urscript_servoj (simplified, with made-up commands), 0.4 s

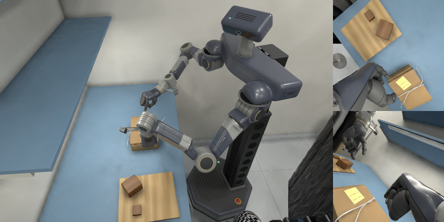R joints 76 75 -113 118 -6 -22 78, 504 -161 175, 52 25 -82, 73 36 57, 0, tips 21 44 80, 17 47 124, 6 44 74, -10 40 66, -23 38 60. L joints 18 58 -38 76 57 -112 122, 539 61 193, -5 -84 -55, -3 -55 84, 29, tips 15 -17 124, 15 -77 125, 6 -44 75, -10 -40 66, -21 -39 59. Torso joints 634. Base. Camera 576 809 1026, -15 -73 -67, -97 23 -3
right: servoj([1.3242, 1.3140, -1.9676, 2.0600, -0.1088, -0.3761, 1.3562])
right: rq_move(255)
right: set_thumb([0.021, 0.044, 0.080])
right: set_index([0.017, 0.047, 0.124])
right: set_middle([0.006, 0.044, 0.074])
right: set_ring([-0.010, 0.040, 0.066])
right: set_little([-0.023, 0.038, 0.060])
left: servoj([0.3072, 1.0184, -0.6658, 1.3209, 1.0030, -1.9507, 2.1317])
left: rq_move(179)
left: set_thumb([0.015, -0.017, 0.124])
left: set_index([0.015, -0.077, 0.125])
left: set_middle([0.006, -0.044, 0.075])
left: set_ring([-0.010, -0.040, 0.066])
left: set_little([-0.021, -0.039, 0.059])
set_torso([0.634])
set_base([0.000, 0.000, 0.0000])

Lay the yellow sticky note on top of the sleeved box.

right: servoj([1.3290, 1.3211, -1.9663, 2.0626, -0.1054, -0.3716, 1.3569])
right: set_index([0.017, 0.047, 0.125])
right: set_ring([-0.010, 0.040, 0.067])
right: set_little([-0.022, 0.039, 0.061])
left: servoj([0.3123, 1.0228, -0.6685, 1.3208, 1.0107, -1.9524, 2.1317])
left: rq_move(178)
left: set_thumb([0.016, -0.017, 0.124])
left: set_little([-0.022, -0.039, 0.059])
set_base([0.000, 0.000, -0.0001])
